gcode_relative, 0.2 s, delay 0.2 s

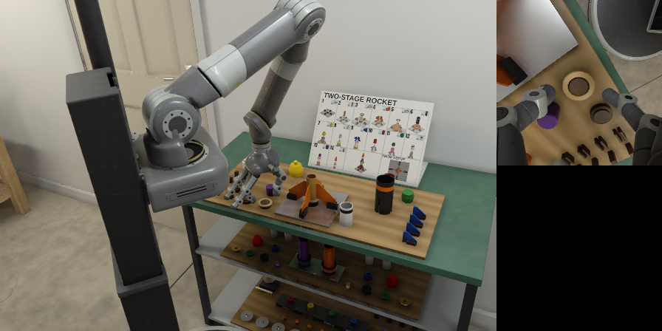R 353 232 62, -2 0 -100, -100 -5 2, 63, tips 0 -44 176, 30 123 159, 0 42 179, -30 124 157. Base. Camera -65 -970 912, 26 83 -50, 94 -34 -9

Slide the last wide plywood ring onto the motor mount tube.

G91 G1 X0.0 Y0.0 Z-7.4 A0.0 B0.0 C0.0 S54.6
M100 (thumb) 0.0 4.8 0.0
M100 (middle) 0.0 -5.2 0.0
